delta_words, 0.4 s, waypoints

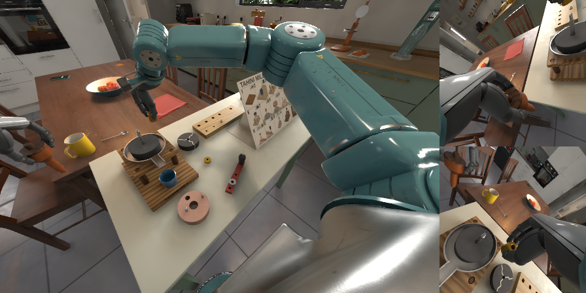R -227 266 410, 0 100 -1, -77 1 63, 18, tips 15 28 124, 21 60 125, 4 63 125. L -502 299 276, 0 100 0, 2 0 -100, 46, tips 15 -14 124, 21 -74 125, 4 -75 125. Base. Camera 492, 0 71 70, 100 0 0

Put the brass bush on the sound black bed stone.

R left 39 up 18 near 47 close 15t501515496i499491497m500494498 L right 0 close 15t501472494i499517496m500510497
